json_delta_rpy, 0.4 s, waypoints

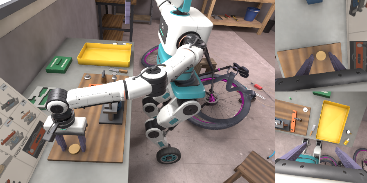R 336 -150 322, 0 0 -100, 0 -100 0, 128. L 552 533 29, 0 0 -100, 100 -7 0, 66. Base. Camera 364 910 656, -9 -75 -65, -100 6 7

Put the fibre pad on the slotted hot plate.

{"right": {"position": {"x": 0.0, "y": -0.1, "z": 0.0}}, "left": {"position": {"x": 0.2, "y": 0.0, "z": 0.2}, "rotation": {"roll": -0.1, "pitch": 0.1, "yaw": 0.1}, "grip": 0.25}, "base": {"forward": -0.7, "left": 0.0, "turn_left": 0.0}}
